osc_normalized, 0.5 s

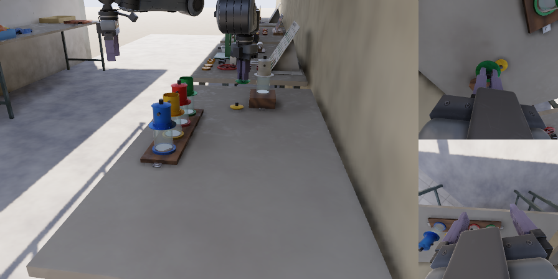R 463 6 241, 0 0 -100, 0 -100 0, 94. L -18 22 153, 0 0 -100, 62 -79 0, 13. Base. Camera 247 1301 469, -9 -91 -41, -99 10 0

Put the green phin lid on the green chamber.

[0.000, 0.000, 0.000, 0.000, 0.000, 0.000, -1.00, 0.618, -0.154, 0.251, 0.000, 0.000, 0.000, 0.84, 0.000, 0.000, 0.000]
